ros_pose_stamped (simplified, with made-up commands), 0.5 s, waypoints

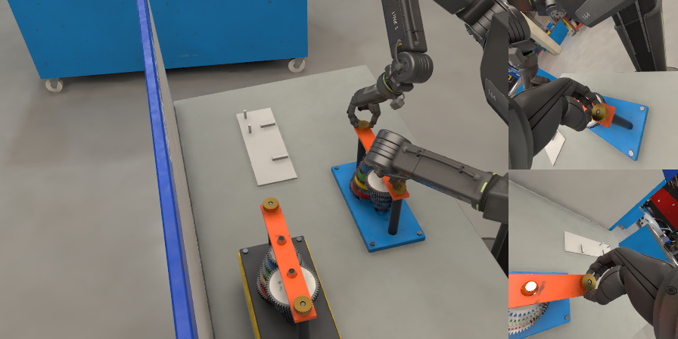R 431 -113 173, 0 0 -100, 79 -61 0, 20, tips 8 21 104, 20 54 105, 5 53 105, -8 36 47, -18 35 43. L 433 107 173, 0 0 -100, 60 80 0, 0, tips 1 -44 95, 20 -54 105, 5 -50 104, -8 -36 47, -18 -35 43. Base. Camera 846 864 1047, -10 -71 -70, -97 21 -8
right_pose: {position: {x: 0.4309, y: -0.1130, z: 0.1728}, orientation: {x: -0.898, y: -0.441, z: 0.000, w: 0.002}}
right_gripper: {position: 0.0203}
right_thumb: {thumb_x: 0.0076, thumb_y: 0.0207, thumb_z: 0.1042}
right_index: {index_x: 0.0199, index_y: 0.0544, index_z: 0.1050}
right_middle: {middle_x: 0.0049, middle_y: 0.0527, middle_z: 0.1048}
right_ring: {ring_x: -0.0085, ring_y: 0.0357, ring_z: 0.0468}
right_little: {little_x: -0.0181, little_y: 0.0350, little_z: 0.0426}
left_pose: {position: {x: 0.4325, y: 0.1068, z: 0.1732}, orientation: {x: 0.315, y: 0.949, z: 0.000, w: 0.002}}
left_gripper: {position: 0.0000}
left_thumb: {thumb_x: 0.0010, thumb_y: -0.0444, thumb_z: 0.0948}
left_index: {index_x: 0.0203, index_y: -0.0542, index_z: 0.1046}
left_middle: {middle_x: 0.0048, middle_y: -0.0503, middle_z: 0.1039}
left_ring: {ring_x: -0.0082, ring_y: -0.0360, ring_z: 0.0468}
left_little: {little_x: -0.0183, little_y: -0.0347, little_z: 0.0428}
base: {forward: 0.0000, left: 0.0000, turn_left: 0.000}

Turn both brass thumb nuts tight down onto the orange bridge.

right_pose: {position: {x: 0.4316, y: -0.1121, z: 0.1733}, orientation: {x: -0.944, y: -0.331, z: 0.000, w: 0.001}}
right_gripper: {position: 0.0056}
right_thumb: {thumb_x: 0.0206, thumb_y: 0.0387, thumb_z: 0.0993}
right_index: {index_x: 0.0179, index_y: 0.0474, index_z: 0.1029}
right_middle: {middle_x: 0.0052, middle_y: 0.0495, middle_z: 0.1029}
right_ring: {ring_x: -0.0089, ring_y: 0.0351, ring_z: 0.0473}
right_little: {little_x: -0.0178, little_y: 0.0350, little_z: 0.0426}
left_pose: {position: {x: 0.4314, y: 0.1100, z: 0.1746}, orientation: {x: 0.323, y: 0.946, z: 0.000, w: -0.002}}
left_gripper: {position: 0.0047}
left_thumb: {thumb_x: 0.0107, thumb_y: -0.0297, thumb_z: 0.1021}
left_index: {index_x: 0.0197, index_y: -0.0517, index_z: 0.1043}
left_middle: {middle_x: 0.0052, middle_y: -0.0516, middle_z: 0.1037}
left_ring: {ring_x: -0.0082, ring_y: -0.0360, ring_z: 0.0478}
left_little: {little_x: -0.0177, little_y: -0.0342, little_z: 0.0444}
base: {forward: -0.0002, left: 0.0001, turn_left: 0.001}
